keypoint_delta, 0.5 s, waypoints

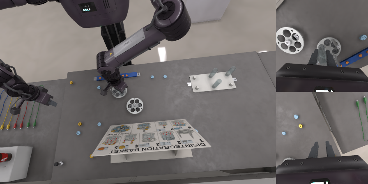R -500 634 226, 0 100 0, -95 0 31, 23. L -168 730 327, 0 100 0, -80 0 60, 25. Base. Camera 790, -8 92 39, 100 9 0

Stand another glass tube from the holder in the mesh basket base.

R501500500498500500499499500 L500508500488500509512500491 B499500500
